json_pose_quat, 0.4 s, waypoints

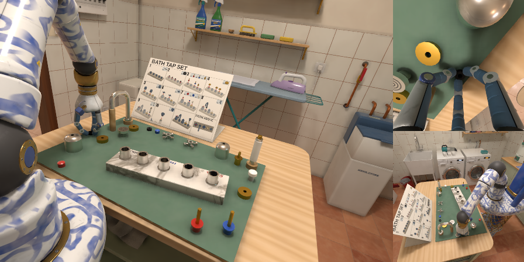R 476 299 25, 0 0 -100, -2 100 0, 17, tips 0 -14 147, 16 9 147, -15 8 146. Base. Camera -48 -334 440, 84 33 -44, 42 -90 13
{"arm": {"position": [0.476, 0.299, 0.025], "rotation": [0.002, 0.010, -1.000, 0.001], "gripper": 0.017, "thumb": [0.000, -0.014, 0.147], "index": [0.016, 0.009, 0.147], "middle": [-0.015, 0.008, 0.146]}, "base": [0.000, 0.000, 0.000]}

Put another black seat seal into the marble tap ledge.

{"arm": {"position": [0.475, 0.285, 0.052], "rotation": [0.001, 0.009, -1.000, 0.002], "gripper": 0.002, "thumb": [0.000, -0.012, 0.146], "index": [0.012, 0.007, 0.145], "middle": [-0.012, 0.007, 0.145]}}
